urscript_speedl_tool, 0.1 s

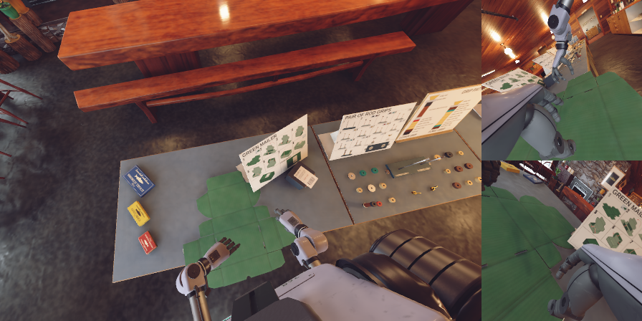R 214 893 6, 1 100 -2, -60 2 80, 55, tips 15 16 125, 22 67 125, 5 106 125, -13 71 122, -33 69 109. L -60 873 -120, 25 96 11, -76 27 -60, 56, tips 15 -15 125, 26 -102 126, 5 -71 126, -13 -71 122, -33 -69 109. Base. Head -25 68. Camera 1750, 0 93 37, 100 0 0

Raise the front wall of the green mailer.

speedl(in_tool([0.000, 0.000, 0.000, 0.00, 0.00, 0.00]), a=5) # right
rq_move(123) # right
set_thumb([0.000, 0.010, 0.000]) # right
set_index([-0.006, -0.015, 0.000]) # right
set_middle([0.000, 0.000, 0.000]) # right
set_ring([0.001, -0.015, 0.000]) # right
set_little([0.003, -0.016, 0.000]) # right
speedl(in_tool([0.000, 0.000, 0.000, 0.00, 0.00, 0.00]), a=5) # left
rq_move(122) # left
set_thumb([0.000, -0.011, 0.000]) # left
set_index([0.000, 0.000, 0.000]) # left
set_middle([0.000, 0.018, 0.000]) # left
set_ring([0.001, 0.015, 0.000]) # left
set_little([0.003, 0.016, 0.000]) # left
set_base([0.020, -0.234, -0.45])
set_head([0.00, 0.00])
